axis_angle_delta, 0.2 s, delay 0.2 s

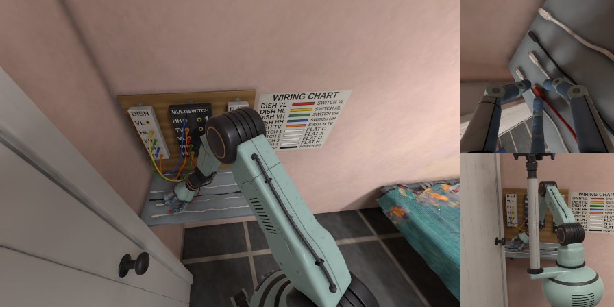R 490 273 873, 10 71 -70, -10 -69 -71, 28, tips 0 -20 147, 18 10 147, -21 14 147. Base. Head -25 43. Camera 46 175 1544, 66 -31 -69, -42 -91 0

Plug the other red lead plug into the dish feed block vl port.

position: -0.6 0.2 0.0; rotation: -0.79 -0.27 0.55 0.9; gripper: 1.9; thumb: 0.0 0.3 0.0; index: -0.3 -0.2 0.0; middle: 0.6 -0.5 0.1
base: 0.0 0.0 0.0
